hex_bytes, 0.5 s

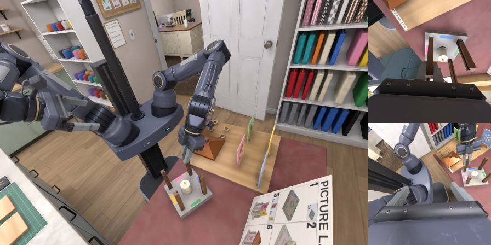R -364 261 426, 46 66 59, 54 31 -78, 110. L -92 521 409, -39 89 -23, 51 0 -86, 15. Base. Camera 663, -12 63 77, 98 18 0

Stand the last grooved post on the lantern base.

80080080080080080000081D805837800800800FEF800800800
